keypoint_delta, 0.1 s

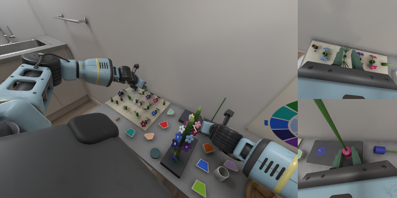R 310 484 339, 25 65 72, 94 0 -33, 24. L -37 452 628, 41 73 54, 79 0 -61, 25. Base. Head 44 42. Camera 520, 0 67 74, 100 0 0

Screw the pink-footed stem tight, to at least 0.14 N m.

R499501500525500491479500506 L500500500 B500500500
